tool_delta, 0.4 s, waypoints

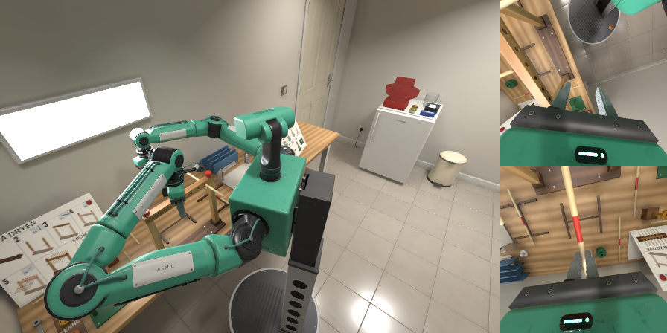R -482 680 872, 0 100 1, -66 1 -75, 9. L -256 594 573, 1 100 -1, 32 -1 -95, 50. Base. Camera 1865, -1 59 81, 100 2 0

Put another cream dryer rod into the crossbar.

R512499501500499500499 L500500500 B500500500
